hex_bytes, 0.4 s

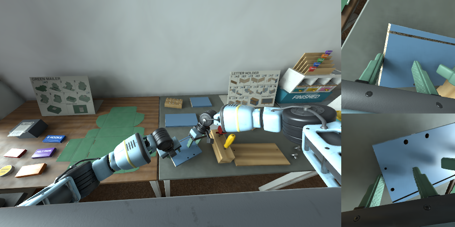R 134 608 356, -26 95 -14, -85 -30 -44, 54. L 19 610 299, 26 95 15, 84 -31 44, 55. Base. Head -3 45. Camera 1425, 0 70 71, 100 0 0

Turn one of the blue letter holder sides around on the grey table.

75E82D7FA7F58DB57D87C7868027DF7F78C559A877800800800800800
